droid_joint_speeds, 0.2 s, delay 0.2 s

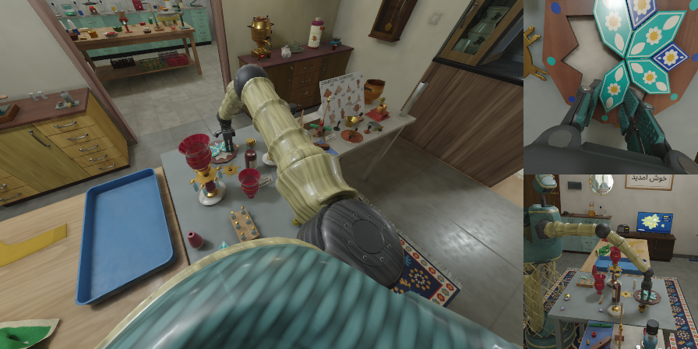R joints 102 29 6 55 -15 -45 -71, 879 -585 36, 1 0 -100, 81 -59 1, 40. Torso joints 831. Base. Head -48 49. Camera 103 -59 816, 44 -48 -76, -74 -67 0

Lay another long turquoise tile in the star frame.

[0.00, 0.00, 0.00, -0.01, 0.00, -0.01, 0.00, 0.51, 0.000, 0.000, 0.000, 0.00, 0.00, 0.00]
